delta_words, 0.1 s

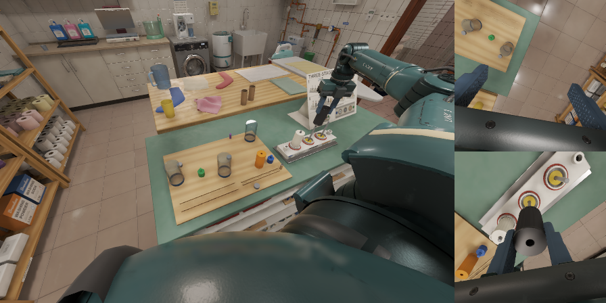R 411 348 582, 0 100 1, 100 0 -10, 37. L -242 -6 222, 0 100 0, -82 0 -57, 110. Base. Head -34 46. Camera 563, 0 72 70, 100 0 0

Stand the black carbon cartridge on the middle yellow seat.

R left 1 down 3 close 4 L right 0 B500500500 E501499
